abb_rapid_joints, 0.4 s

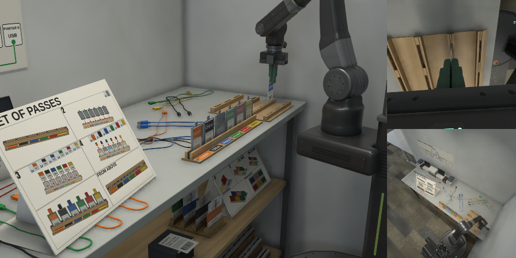R joints 4 24 102 0 54 71, 447 -90 1012, 1 0 -100, -96 -27 -1, 1. Torso joints 493. Base. Camera -723 1481 1413, 69 -65 -31, -69 -73 0
MoveAbsJ [3.5,23.6,102.4,0.0,53.6,70.7], vmax, fine, tool0;
g_MoveTo 1.0;
Set_torso [493.4];
Set_base [0.0,0.0,0.0];

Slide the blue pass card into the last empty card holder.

MoveAbsJ [-8.5,18.2,103.7,0.0,58.3,81.9], vmax, fine, tool0;
g_MoveTo 0.0;
Set_base [-0.1,0.0,0.0];
